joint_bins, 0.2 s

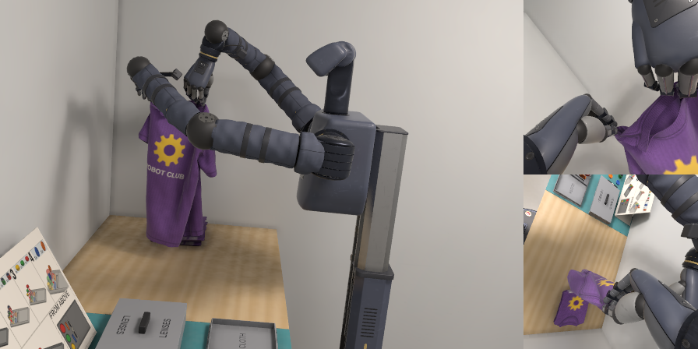R joints 131 34 -93 94 112 -101 -12, 459 -168 1345, 3 -59 -81, 39 75 -53, 0, tips 15 37 125, 20 52 126, 4 48 126, -13 47 122, -28 49 109. L joints 94 2 -60 49 120 -59 -42, 614 -161 1343, 2 -59 -81, -9 80 -59, 0, tips 14 -45 125, 19 -56 127, 4 -45 124, -13 -47 121, -28 -49 110. Torso joints 774. Base. Camera 228 1734 1536, 1 -98 -21, -100 -3 9

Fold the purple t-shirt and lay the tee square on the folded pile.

128 132 127 132 124 125 125 0 128 128 128 128 128 128 128 128 128 128 128 128 128 128 128 124 121 132 120 128 132 119 0 128 128 128 128 128 128 128 128 128 128 128 128 128 128 128 128 128 128 128
